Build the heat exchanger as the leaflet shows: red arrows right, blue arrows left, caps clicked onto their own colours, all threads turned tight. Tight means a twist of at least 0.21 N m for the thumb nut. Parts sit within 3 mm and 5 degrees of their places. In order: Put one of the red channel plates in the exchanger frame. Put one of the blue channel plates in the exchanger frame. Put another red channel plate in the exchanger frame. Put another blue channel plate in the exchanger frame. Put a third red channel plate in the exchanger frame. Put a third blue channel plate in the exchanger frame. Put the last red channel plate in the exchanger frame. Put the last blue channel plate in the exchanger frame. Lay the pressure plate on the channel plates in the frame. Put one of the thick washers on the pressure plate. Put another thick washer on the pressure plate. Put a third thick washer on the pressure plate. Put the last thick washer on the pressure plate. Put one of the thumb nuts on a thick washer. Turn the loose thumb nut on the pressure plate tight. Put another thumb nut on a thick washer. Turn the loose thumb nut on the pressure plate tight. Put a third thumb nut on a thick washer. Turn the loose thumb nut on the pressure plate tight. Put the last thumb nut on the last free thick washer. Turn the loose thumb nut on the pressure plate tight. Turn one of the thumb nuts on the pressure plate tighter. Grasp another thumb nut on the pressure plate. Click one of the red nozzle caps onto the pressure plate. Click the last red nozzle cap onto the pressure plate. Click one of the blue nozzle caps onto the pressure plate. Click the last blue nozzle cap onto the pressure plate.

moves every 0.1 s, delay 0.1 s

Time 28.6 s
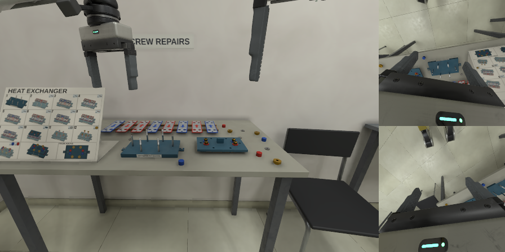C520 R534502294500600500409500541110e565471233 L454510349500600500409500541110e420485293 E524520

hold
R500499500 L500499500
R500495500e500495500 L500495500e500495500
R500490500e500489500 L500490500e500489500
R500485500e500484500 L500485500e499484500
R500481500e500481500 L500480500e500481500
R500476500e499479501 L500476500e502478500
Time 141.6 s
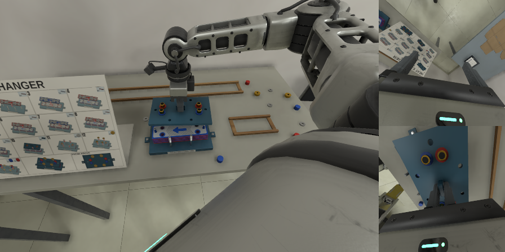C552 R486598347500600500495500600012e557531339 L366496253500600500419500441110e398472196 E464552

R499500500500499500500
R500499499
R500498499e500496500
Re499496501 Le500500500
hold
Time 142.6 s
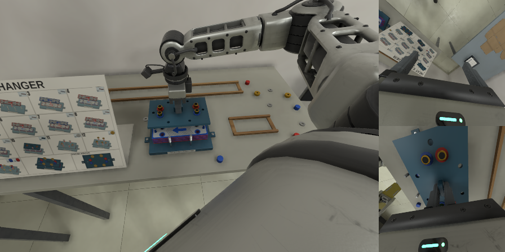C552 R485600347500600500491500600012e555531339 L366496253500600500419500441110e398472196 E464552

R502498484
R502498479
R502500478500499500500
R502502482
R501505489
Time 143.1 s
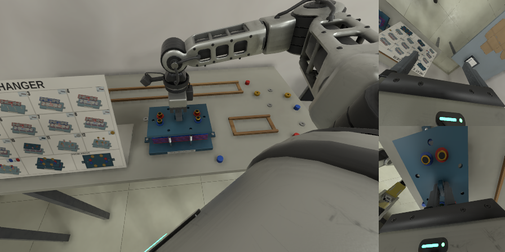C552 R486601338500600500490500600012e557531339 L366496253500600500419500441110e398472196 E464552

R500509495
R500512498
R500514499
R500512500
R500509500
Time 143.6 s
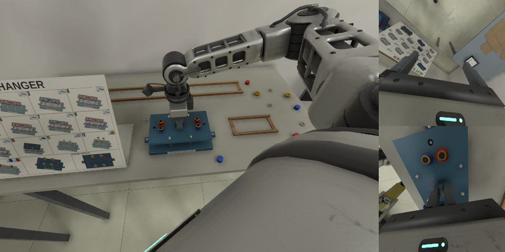C552 R486608336500600500490500600012e556534339 L366496253500600500419500441110e398472196 E464552

R500505500
R500502499
hold
hold
hold
R500500500500500500518
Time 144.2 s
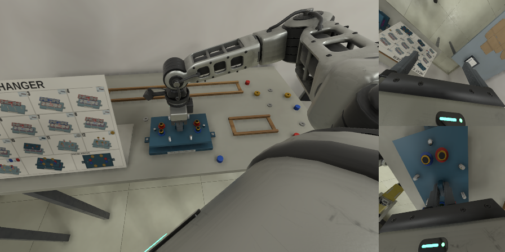C552 R486610336500600500490500600012e555536339 L366496253500600500419500441110e398472196 E464552

hold
hold
hold
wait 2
R500496500
R500490500
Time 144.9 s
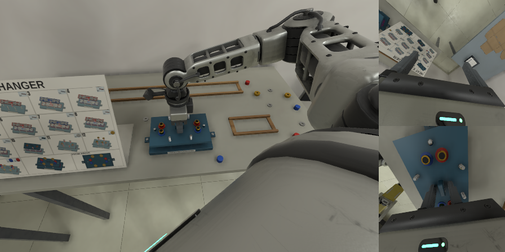C552 R486610336500600500490500600030e555536339 L366496253500600500419500441110e398472196 E464552

R498482501500499501500
R494476503500498502500
R484477510499496505500e495488502
R472484517498493508510e490493503
R459493524498490512500
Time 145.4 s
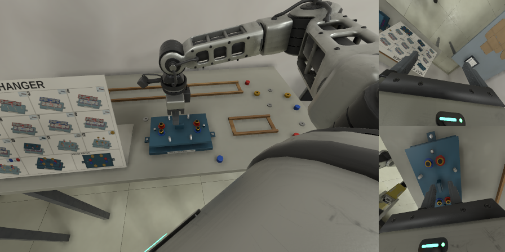C552 R481600339495600499486500599030e556532339 L366496253500600500419500441110e397472196 E464552

R451502529497488515500
R448510531495486517500
R450516529494485518500
R457523524495487517500
R466528519495489514500
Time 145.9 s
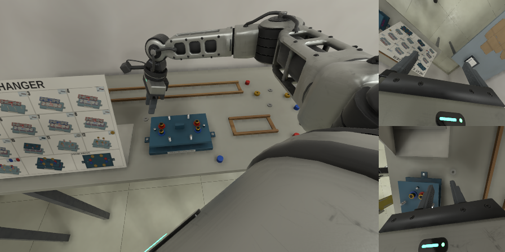C552 R456604354468594486462501593040e543538341 L366496253500600500419500441110e398472196 E464552

R478528512496492510500
R488525506498495506500
R495517503
R499510501
R500504500
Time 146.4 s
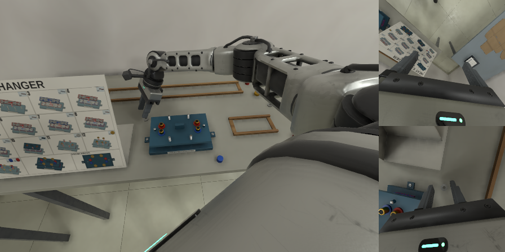C552 R447616358459588478453500588040e532548338 L366496253500600500419500441110e398472196 E464552

R500503500
R500501500
hold
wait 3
R500503500
R500506500
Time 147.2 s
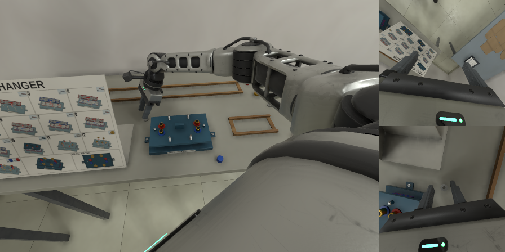C552 R447617358459588478453500588040e531549338 L366496253500600500419500441110e398472196 E464552

R500511500
R500515501
R500515500
R500513500
R500508501
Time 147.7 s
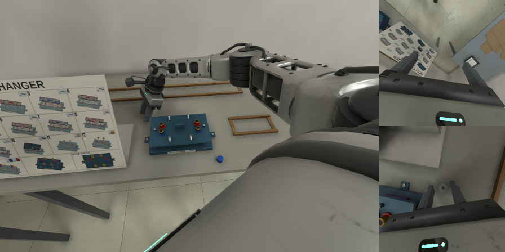C552 R447622358459588478453500588040e530552337 L366496253500600500419500441110e398472196 E464552

R500505500
hold
hold
R500500500500500500460
hold
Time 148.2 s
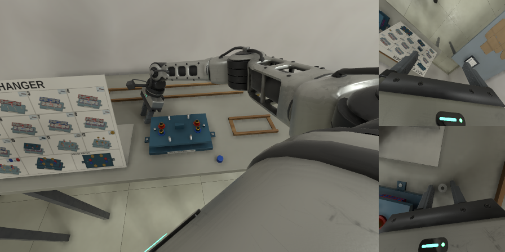C552 R447625358459588478453500588040e529553336 L366496253500600500419500441110e398472196 E464552

hold
hold
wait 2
R500496500
R501490500
R504481499
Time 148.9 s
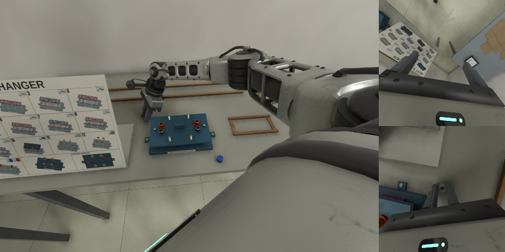C552 R447624358459588478453500588021e529553336 L366496253500600500419500441110e398472196 E464552

R509474498500499500500
R517466496500498500500
R526462494500497500500
R535464492499496500500
R542470490499496500500
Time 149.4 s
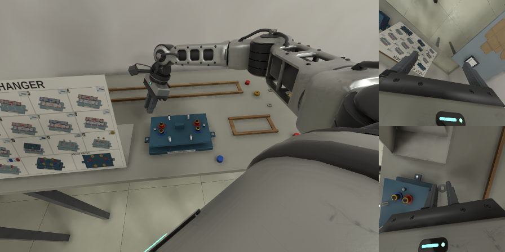C552 R456608356459589477450499587021e541545339 L366496253500600500419500441110e398472196 E464552

R547479488499496500500e546485495
R551487488500495500500e548487490
R552496487499495500500e547490486
R550502488499496500500
R540506490
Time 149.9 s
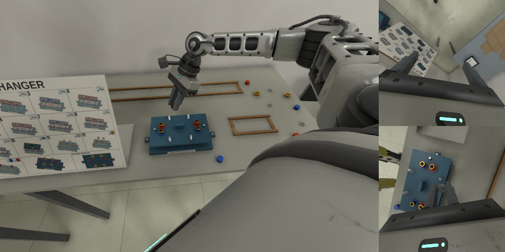C552 R482600350461588474444500583021e566538335 L366496253500600500419500441110e398472196 E464552

R528507493500498500500
R515507496
R506506499
hold
hold
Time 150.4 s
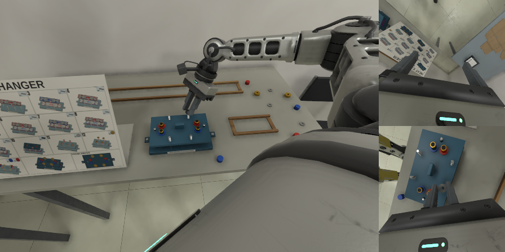C552 R493603348461588473442500581021e576537330 L366496253500600500419500441110e398472197 E464552

hold
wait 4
R500502500
R500503500
R500505501
R500507501
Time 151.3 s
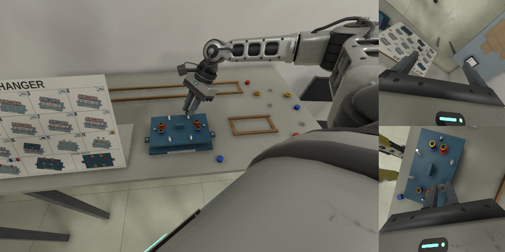C552 R493604348461588473442500581021e576537330 L366496253500600500419500441110e398472197 E464552

R500510501
R500511500
R500510500
R500509500
R500506500
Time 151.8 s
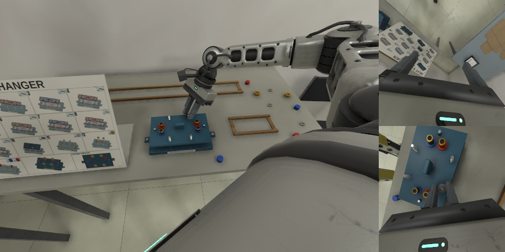C552 R493609348461588473442500581021e575539331 L366496253500600500419500441110e398472197 E464552

R500503500
hold
hold
R500501500500500499510
R500501500500500499509
hold
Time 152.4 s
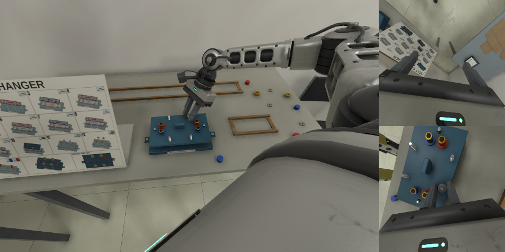C552 R493610348462589473442500581031e574539331 L366496253500600500419500441110e398472197 E464552

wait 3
R500496500
R500490500
R502481501
R506475502
R517477505501499498500
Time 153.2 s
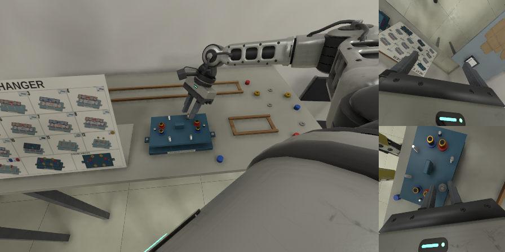C552 R493606348462589473442500581030e575538331 L366496253500600500419500441110e398472196 E464552

R529484510503497496510
R543496514504496495500
R554506518505496494500
R560511520505495493500
R561512521505495493500
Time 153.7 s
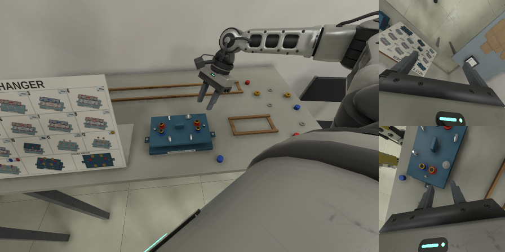C552 R511600354470592477438500579040e584533325 L366496253500600500419500441110e398472197 E464552

R562513521506495493500
R562513521506495492500
R562512521506495492500
R562512521507495493500
R562512521507495494500
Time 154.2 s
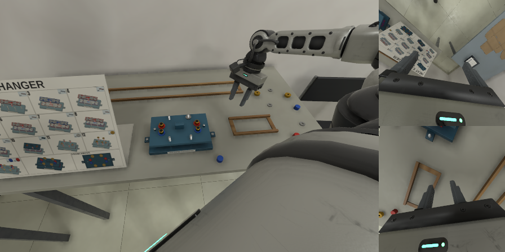C552 R544607365484597484431500572040e592530318 L366496253500600500419500441110e398472197 E464552

R561512521507495494500
R559512521507495493500
R557513520506496493500
R547513517505496495500
R534512512504497497500
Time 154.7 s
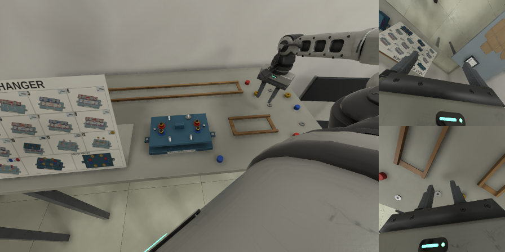C552 R577613376496600495425500566040e595529315 L366496253500600500419500441110e398472196 E464552

R519509507503498498500
R508506503
R502504501
hold
R500501500
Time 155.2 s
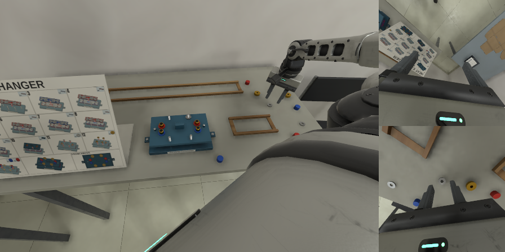C552 R587618380500600500423500563040e594531316 L366496253500600500419500441110e398472197 E464552

hold
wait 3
R500503500
R500506500
R500511500
R500514501
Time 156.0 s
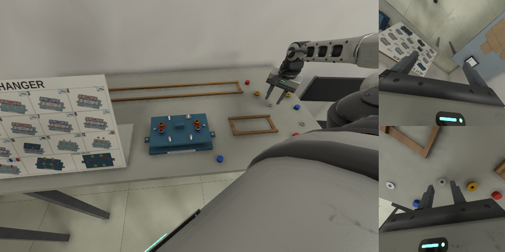C552 R587619380500600499423500563040e594531316 L366496253500600500419500441110e398472197 E464552

R501515501
R501513500
R500508500
R500504500
R500502500
